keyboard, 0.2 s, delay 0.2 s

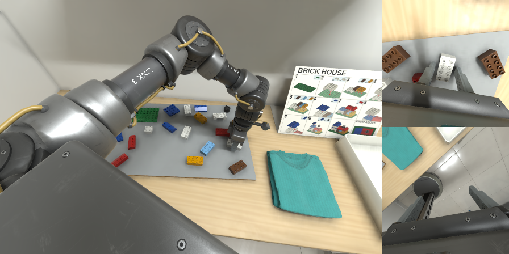R 490 299 -73, 0 100 0, 85 0 -53, 110. L 190 604 396, 0 100 0, -35 0 -94, 47. Base. Head 32 51. Camera 636, 0 78 63, 100 0 0

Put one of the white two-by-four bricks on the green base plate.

L> x47
